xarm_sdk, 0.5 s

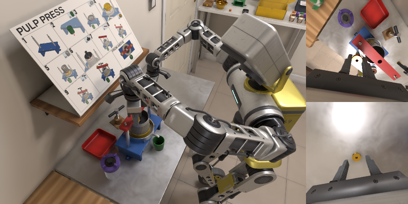R 428 -331 46, -1 0 -100, 21 98 0, 51. L 501 64 257, 0 0 -100, 5 -100 0, 29. Base. Camera 439 612 894, -1 -71 -71, -100 2 -1
right.set_servo_cartesian([427.7, -330.5, 46.4, -179.8, -0.4, 167.7])
right.set_gripper_position(393)
left.set_servo_cartesian([500.7, 64.0, 257.2, 179.7, 0.2, 2.8])
left.set_gripper_position(224)
base.move(0.0, 0.0, 0.0)

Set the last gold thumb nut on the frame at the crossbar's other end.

right.set_servo_cartesian([427.7, -330.6, 46.3, -179.9, -0.4, 167.7])
left.set_servo_cartesian([540.2, 66.3, 277.1, 179.7, -0.4, 2.8])
left.set_gripper_position(137)
base.move(-0.2, 0.1, 0.0)
